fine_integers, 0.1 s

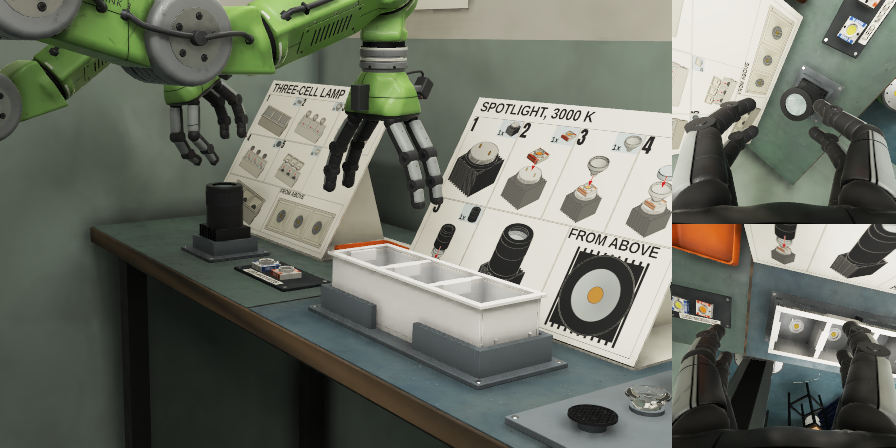R 502 -159 161, 4 3 -100, 17 -98 -3, 126, tips 18 -74 147, 18 74 147, -18 74 147, -18 -74 147. L 487 232 181, 46 4 -89, -83 -34 -44, 64, tips 18 40 147, 18 -39 147, -18 -39 147, -18 39 147. Camera -249 -1058 346, 59 78 -20, 80 -60 1
50248,-15855,16093,-31006,-2684,-605,12610,1842,-7384,14667,1842,7366,14673,-1842,7366,14673,-1842,-7365,14673,48706,23160,18140,-22914,15965,-5203,6355,1842,4009,14691,1842,-3946,14690,-1842,-3946,14689,-1842,3943,14689

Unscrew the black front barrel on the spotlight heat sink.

50253,-15864,16083,-31013,-2680,-600,12610,1842,-7381,14669,1842,7362,14675,-1842,7362,14674,-1842,-7362,14674,48642,23139,17967,-22831,16376,-5020,6032,1842,3709,14591,1842,-3646,14590,-1842,-3646,14590,-1842,3643,14589
